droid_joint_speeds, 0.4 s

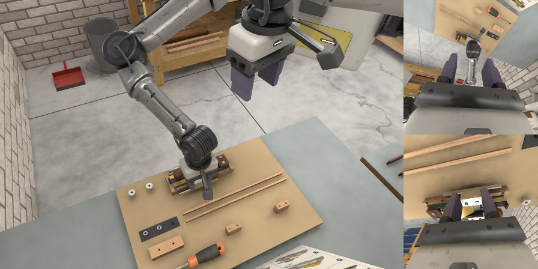R joints 63 34 -97 105 61 -75 21, 430 -119 76, 0 0 -100, 82 -57 0, 41. L joints 118 17 -95 101 117 -89 -29, 439 -1 502, 0 0 -100, 93 -36 0, 52. Torso joints 463. Base. Camera 807 115 808, -56 -33 -76, -52 86 0

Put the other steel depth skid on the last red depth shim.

[0.00, -0.01, 0.00, -0.02, 0.01, 0.00, -0.01, 0.62, 0.00, 0.00, 0.00, 0.00, 0.00, 0.00, 0.00, 0.45, 0.000, 0.000, 0.000, 0.000]
